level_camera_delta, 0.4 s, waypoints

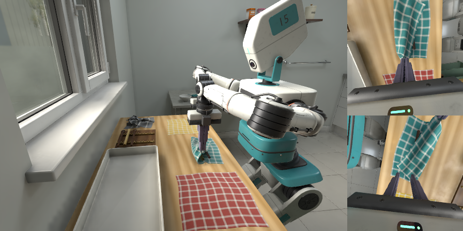R 154 411 912, 1 99 -13, -98 -1 -20, 37. L 118 405 706, -1 100 4, 100 0 10, 2. Base. Camera 485, -1 34 94, 100 1 0

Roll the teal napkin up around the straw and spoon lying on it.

R506507488504472504495 L500500500500500500501 B500500500
